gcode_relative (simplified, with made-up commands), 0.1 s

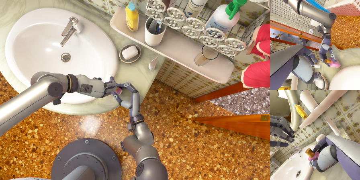R 598 -172 50, 34 91 -22, 94 -33 8, 21, tips 16 33 136, 24 71 137, 6 71 138, -14 70 134. L 602 -130 157, 49 -19 -85, 23 97 -9, 33, tips 15 -27 136, 25 -77 138, 5 -76 137, -14 -75 134. Camera 483 -284 1039, 13 3 -99, 21 -98 0

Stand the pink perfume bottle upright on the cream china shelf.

T1 G91 G1 X0.1 Y-3.0 Z15.0 A0.0 B0.0 C0.0 S6.3
T2 G91 G1 X1.2 Y15.9 Z5.7 A0.0 B0.0 C0.0 S33.8
